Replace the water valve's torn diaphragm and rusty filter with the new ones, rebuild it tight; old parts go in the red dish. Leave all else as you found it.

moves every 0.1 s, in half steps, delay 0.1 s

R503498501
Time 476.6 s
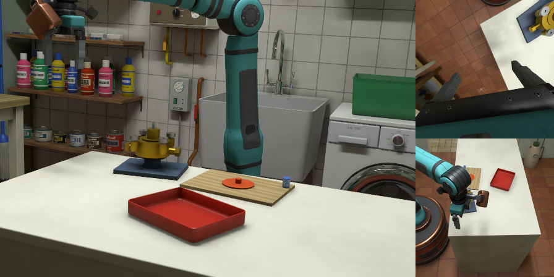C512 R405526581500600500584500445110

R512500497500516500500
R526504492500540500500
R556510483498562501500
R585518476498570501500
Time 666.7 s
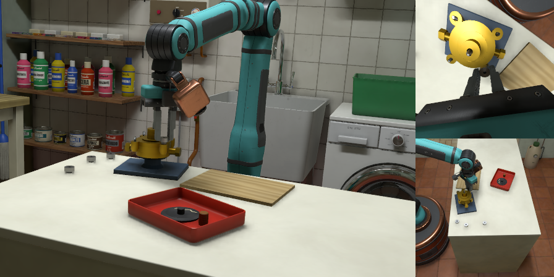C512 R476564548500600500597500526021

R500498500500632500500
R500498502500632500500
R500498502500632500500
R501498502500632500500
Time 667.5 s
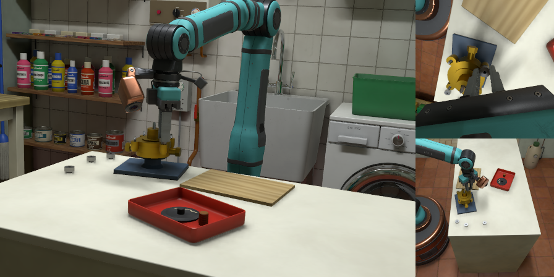C512 R476564548500600500519500402021

R500498502500632500500
R500498502502634500500
R501498502502632499500
R501498502500632500500
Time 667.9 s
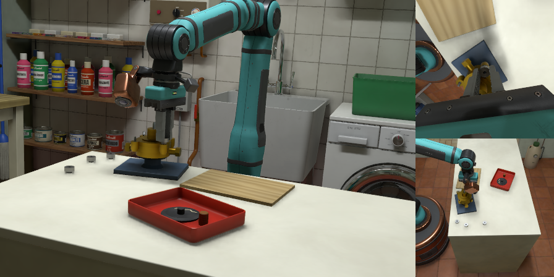C512 R476564548500600500450500413021

R501498502500632500500
R502498501500632500500
R501498503500632500500
R501498502500612500500
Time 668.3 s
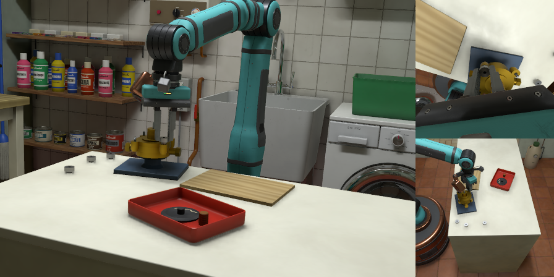C512 R476564548500600500401500486021

R500498502500570500500
hold
hold
hold
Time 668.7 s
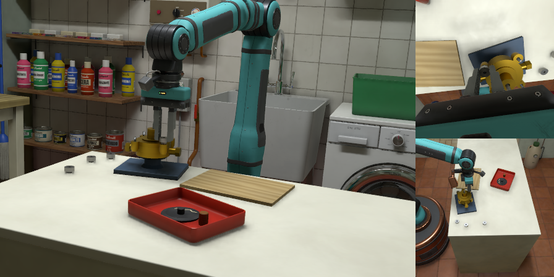C512 R476564548500600500404500527021

R501498502500456500510
R501498502500410500500
R500498502500374500500
R502498502500368500500
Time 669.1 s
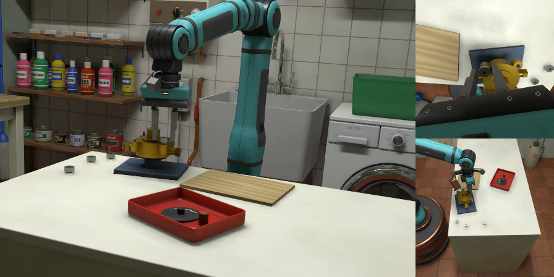C512 R476564548500600500400500495031

R502498502500368500500
R502498501500368500500
R502498501500368500500
R501498501500368500500
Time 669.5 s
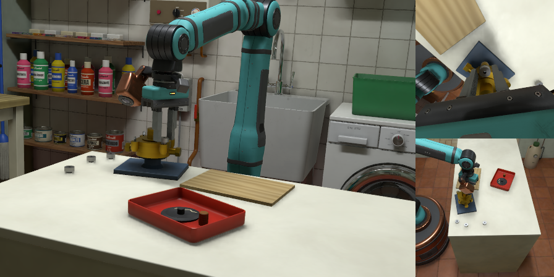C512 R476564548500600500435500424031

R501498502500368500500
R501498502500368500500
R500498502498366500500
R500498502498366500500
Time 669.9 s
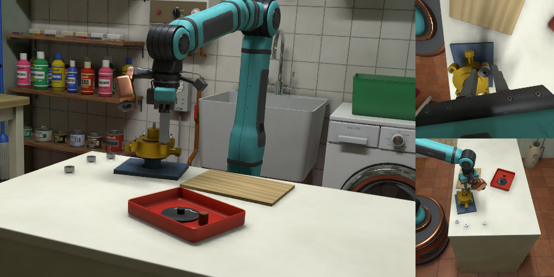C512 R476564548500600501511501401031

R500496502498368500500
R499498502500368500500
R502498501500368500500
R501498501500368500500
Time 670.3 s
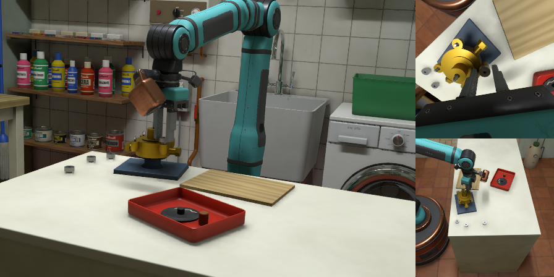C512 R476564548499600500580500441031

R501498502499368498500
R501498502499368498500
R500498502500368500500
R502498502500368500500
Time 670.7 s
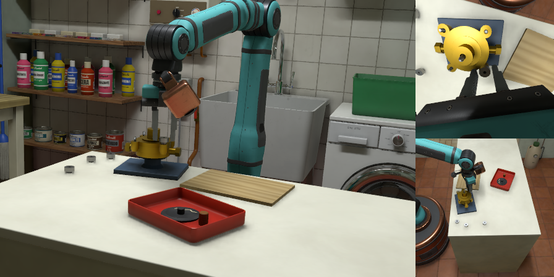C512 R476564548500600499598500518031

R501498502500368500500
R502498501500368500500
R500498500500368500500
R500498500500368500500
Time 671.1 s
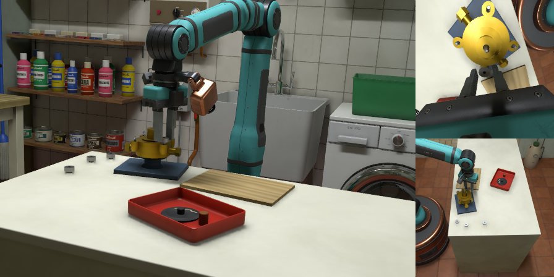C512 R476564548500600499555501584031

R501498502502368499500
R501498502502368499500
R500498502500368500500
R500498502500368500500
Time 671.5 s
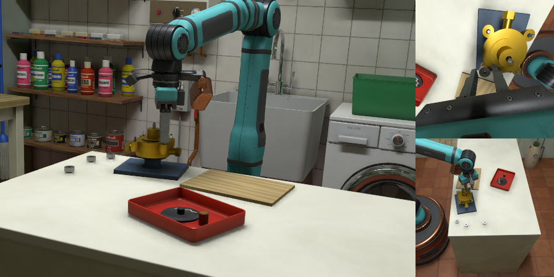C512 R476564548501600500476500597031

R501498503500388500500
R502498501500430500500
R501498501
hold
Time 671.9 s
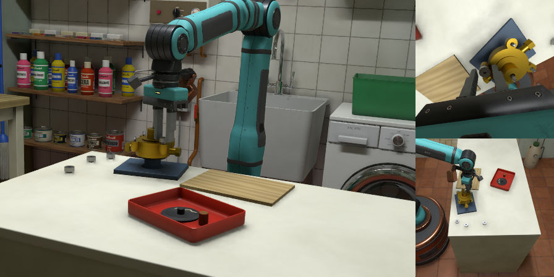C512 R476564548501600500425501566031

hold
R501498502501546502469
R501498502501590502500
R501498501500626500500
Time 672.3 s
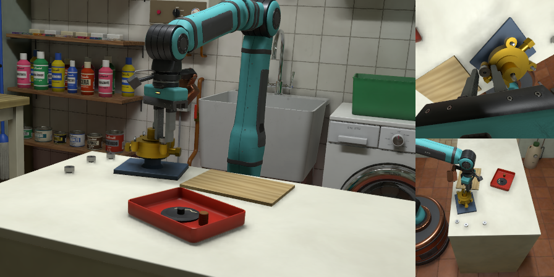C512 R476564548500600501434500575023

R502498501499632502500
R502498501499632502500
R502498502500632500500
R500498502500632500500
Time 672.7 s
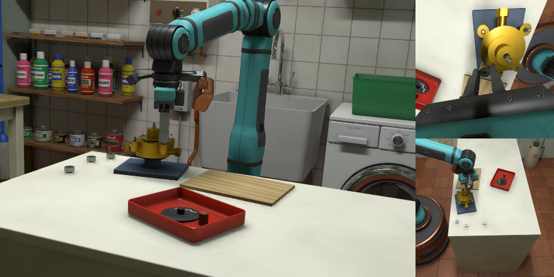C512 R476564548500600500508500600023

R500498502500634500500
R501498502500632500500
R501498502500632500500
R501498501500632500500
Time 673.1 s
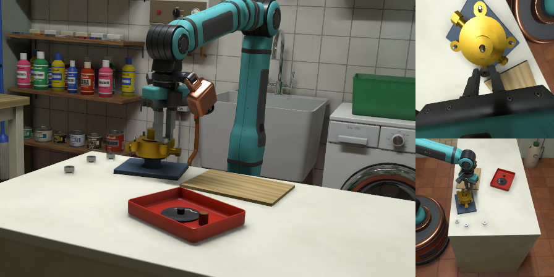C512 R476564548500600500578500562023

R502498501500634500500
R502498501500632500500
R502498502500632500500
R500498502500632500500
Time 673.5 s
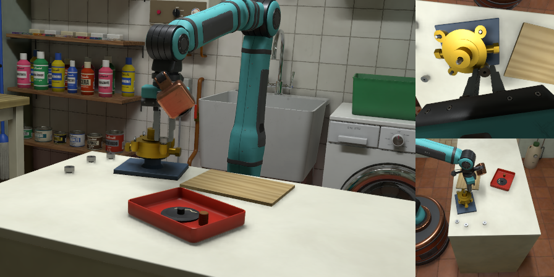C512 R476564548500600500599500485023

R500498502500632500500
R501498502500632500500
R501498502500632500500
R502498501500634500500
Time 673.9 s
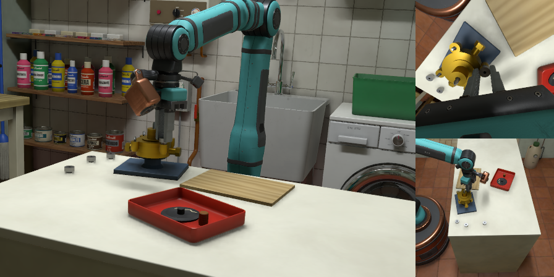C512 R476564548500600500557500418023

R502498501500634500500
R501498503500632500500
R502498502500632500500
R500498502500632500500
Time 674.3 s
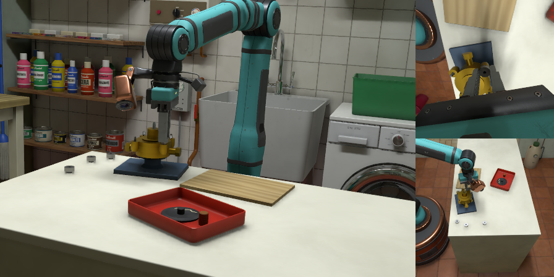C512 R476564548500600500479500402023

R501498502500632500500
R501498502500632500500
R501498502500632500500
R502498501500632500500
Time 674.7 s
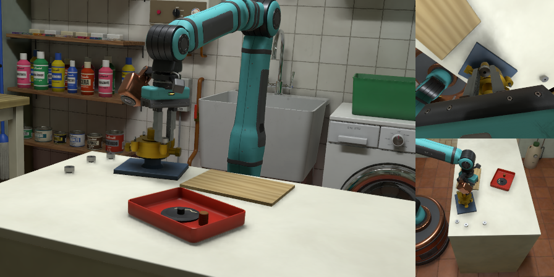C512 R476564548500600500420500440023

R502498501500632500500
R502498500500612500500
R502498502500570500500
hold
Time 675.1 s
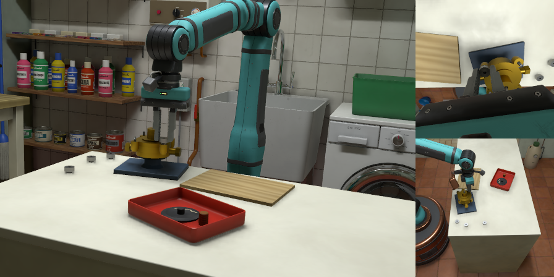C512 R476564548500600500401500515023

hold
hold
R501498502500456500510
R501498502500412500508
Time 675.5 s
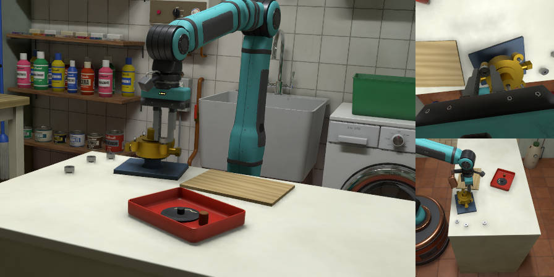C512 R476564548500600500404500527023

R500498502500376500500
R500498502500370500500
R502498500500370500500
R502498501500370500500
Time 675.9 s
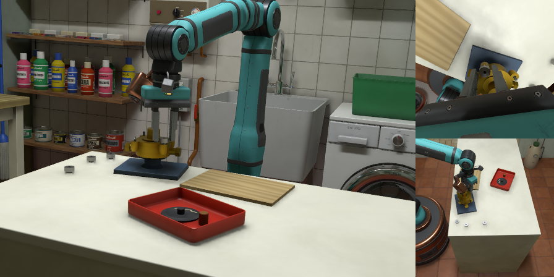C512 R476565548500600500410500456031

R502498501500370500500
R500496503499370501500
R501496502498370501500
R501496502498370501500
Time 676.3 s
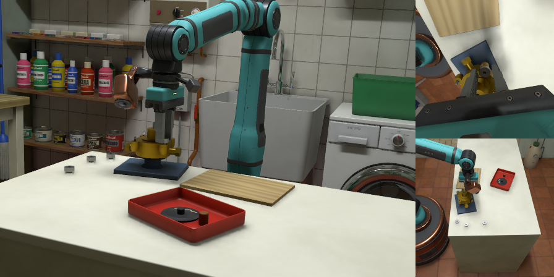C512 R476564548500600500469500405031

R500498502500370500500
R500500502500370500500
R500498502500370500500
R502498501500370500500
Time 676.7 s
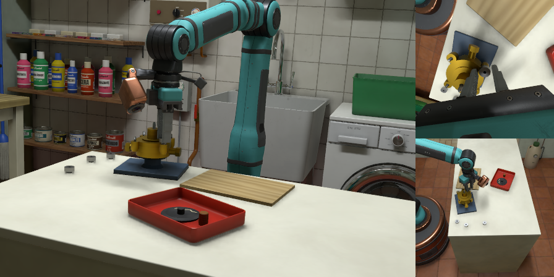C512 R476564548500600500537500407031

R502498501498370499500
R501498501499370499500
R499498503499370498500
R501498502500370500500
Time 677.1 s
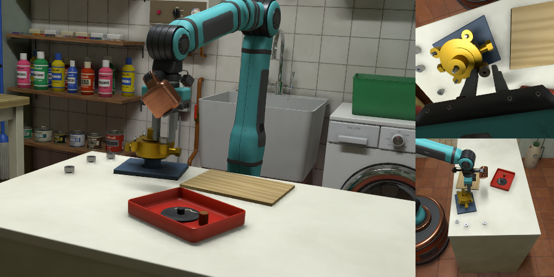C512 R476564548500600500596500472031

R500498502500370500500
R502498502500370500500
R500498502500370500500
R500498500500370500500
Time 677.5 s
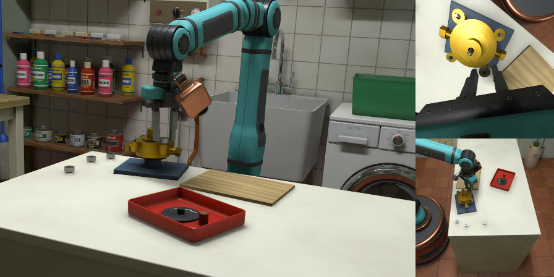C512 R476564548500600500587500550031

R500498500500370500500
R501498501501370499500
R501498502502370499500
R501498502500370500500
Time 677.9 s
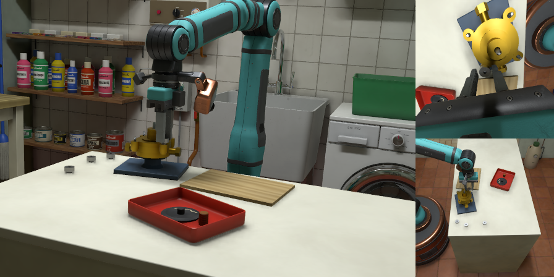C512 R476564548500600500525500597031

R500498502500370500500
R502498502500370500500
R501498502500390500500
R502498501500432500500
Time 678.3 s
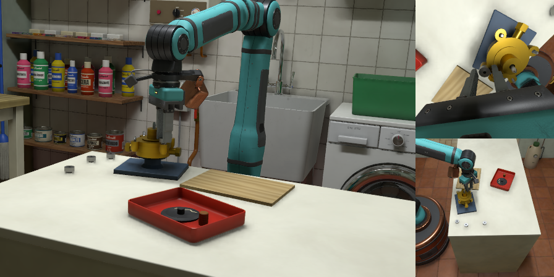C512 R476564548500600500456500590031

R500498503500472500500
hold
hold
hold
R501498501500546500485
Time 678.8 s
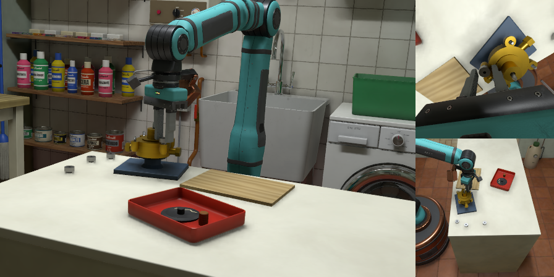C512 R476564548501600500431500573031

R501498501500592500500
R502498501500628500500
R500498500500636500500
R500498500500636500500
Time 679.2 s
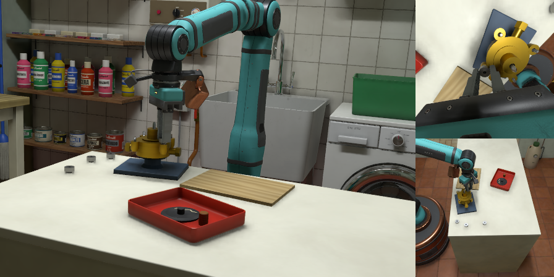C512 R476565548501600500468500595023

R500498502500636500504
R500498502500634500500
R501498502500634500500
R501498502500632500500
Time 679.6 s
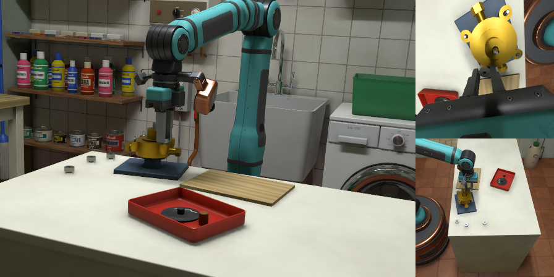C512 R476565548500600500549500587023

R501498502500630500500
R502498501500628500500
R501498503500630500500
R501498502500630500500
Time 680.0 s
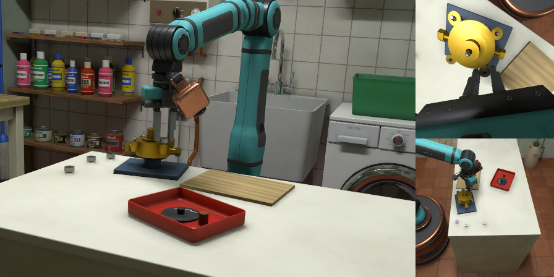C512 R476565548500600499597500525023

R502498502500630500500
R500498502500630500500
R501498502500630500500
R501498502500630500500
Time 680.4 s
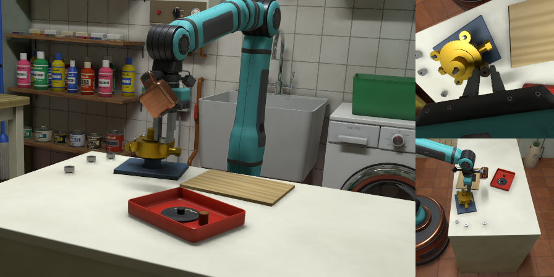C512 R476565548500600500590500456023

R501498501500630500500
R502498501500630500500
R502498501500630500500
R502498502500632500500
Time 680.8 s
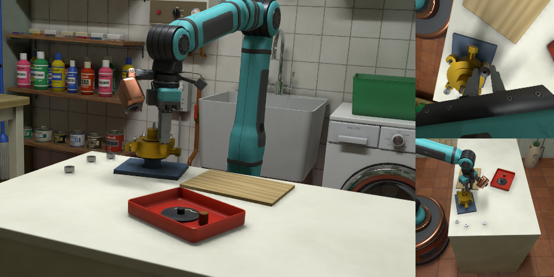C512 R476565548499600500521500402023

R502498502500624500500
R502498502500604500500
R503498501500572500500
R501498502500540500500
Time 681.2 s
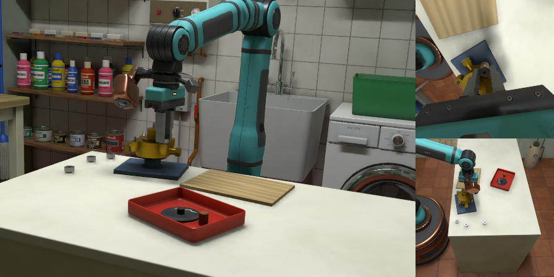C512 R476565548500600500449500414023

hold
hold
hold
R501498502500536500500
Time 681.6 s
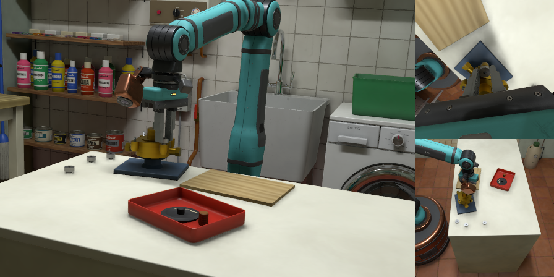C512 R476565548500600500435500424023

R501498502500568500500
R501498501500566500500
R500498503500534500504
hold
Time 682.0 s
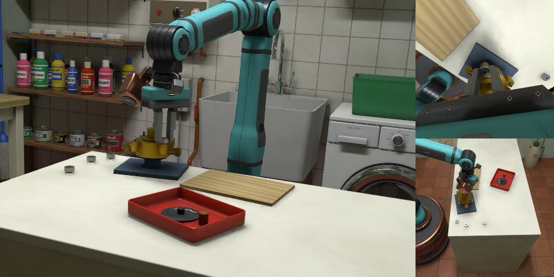C512 R476565548500600500418500442022

hold
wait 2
R501498503500524500500
R501498503500542500500
R501498503500540500500
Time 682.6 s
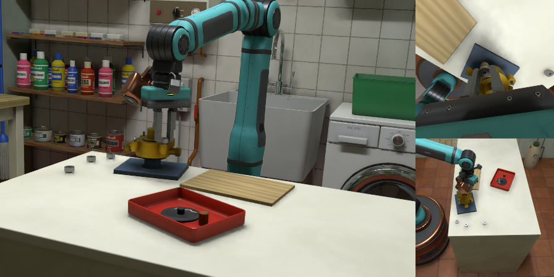C512 R476565548500600500413500451022

hold
hold
hold
R501498503500504500513
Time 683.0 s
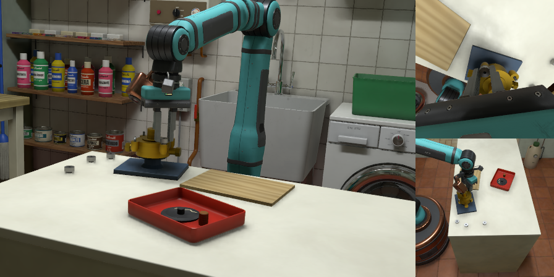C512 R476565548500600500406500465022

hold
hold
hold
R500494500
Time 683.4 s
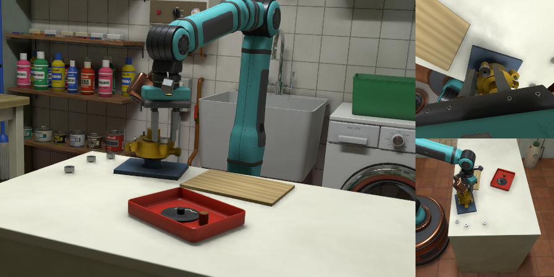C512 R476565548500600500406500467035

R500482500500498500500
R499466502500490500500
R499442504500474500500
R491426512500456500500
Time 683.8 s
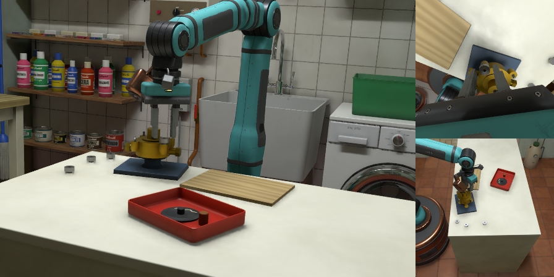C512 R476561548500600500407500464035

R470434529500444500500
R444454552500440500500
R420478574500440500500
R404490588500440500500
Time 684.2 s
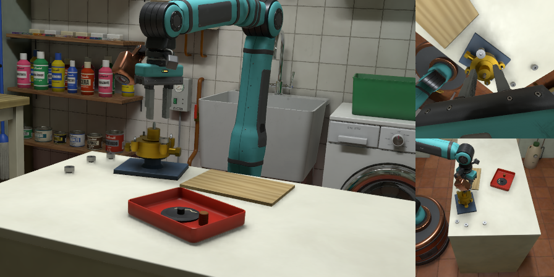C512 R469551554500600500424500435035

R397498595500440500500
R395500596500440500500
R402510593500440503500
R410526583499440503500
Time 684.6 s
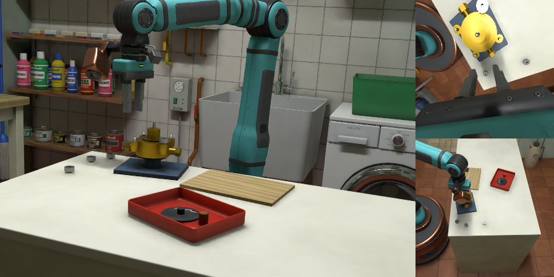C512 R451551570501600500453500412035

R429564568501440502500
R446598550501440502500
R467616532501438502500
R483612517500438502500
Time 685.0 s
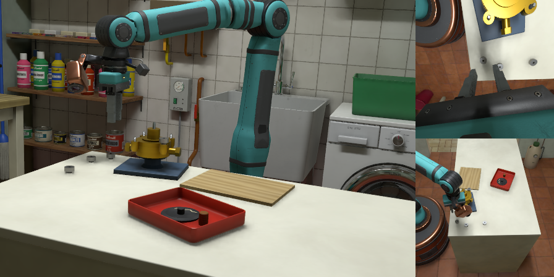C512 R439563581501600500488500401035

R495588508500440502500
R500562504500444502500
R502530502500460502500
hold
